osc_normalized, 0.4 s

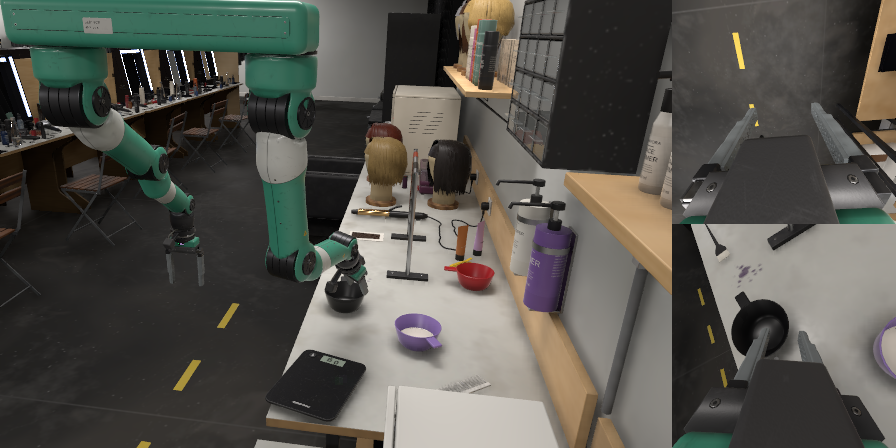R 401 -320 102, 64 -12 -76, -48 -83 -27, 42. L 420 200 60, 0 0 -100, 0 -100 0, 80. Base. Camera -935 -426 782, 93 12 -35, 14 -99 3

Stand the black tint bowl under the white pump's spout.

[0.178, -0.033, -0.334, 0.000, 0.000, 0.000, -0.05, 0.000, 0.000, 0.000, 0.000, 0.000, 0.000, -1.00, 0.000, 0.000, 0.000]
